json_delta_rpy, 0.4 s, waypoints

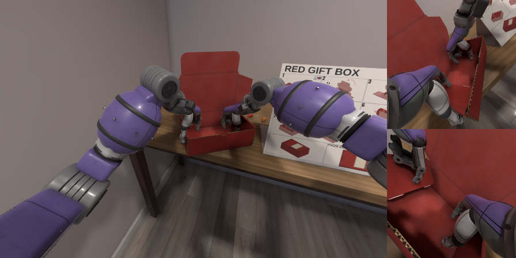R 703 -89 17, 0 0 -100, 83 55 0, 32, tips 15 14 124, 15 79 125, 6 43 74, -10 40 66. L 615 56 55, -1 0 -100, -89 45 1, 51, tips 14 0 124, 14 -87 125, 6 -44 74, -10 -40 66. Base. Head 6 34. Camera 213 9 349, 82 8 -56, 10 -100 0

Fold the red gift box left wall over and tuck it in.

{"right": {"position": {"x": -0.8, "y": -0.8, "z": -8.5}, "rotation": {"roll": -0.2, "pitch": -0.4, "yaw": -0.2}, "grip": 0.35, "thumb": {"thumb_x": 1.0, "thumb_y": 0.2, "thumb_z": 0.8}, "index": {"index_x": -0.1, "index_y": 2.6, "index_z": 0.2}, "middle": {"middle_x": 0.0, "middle_y": 0.0, "middle_z": 0.1}, "ring": {"ring_x": 0.0, "ring_y": 0.0, "ring_z": -0.4}}, "left": {"position": {"x": -1.8, "y": -2.2, "z": -6.0}, "rotation": {"roll": 3.2, "pitch": 4.6, "yaw": -7.9}, "grip": 0.51, "thumb": {"thumb_x": 0.8, "thumb_y": 0.0, "thumb_z": 0.0}, "index": {"index_x": 0.9, "index_y": 5.9, "index_z": 0.5}, "middle": {"middle_x": 0.0, "middle_y": 0.2, "middle_z": -0.1}, "ring": {"ring_x": 0.2, "ring_y": -0.3, "ring_z": -0.8}}, "base": {"forward": 0.6, "left": 0.1, "turn_left": 0.0}}
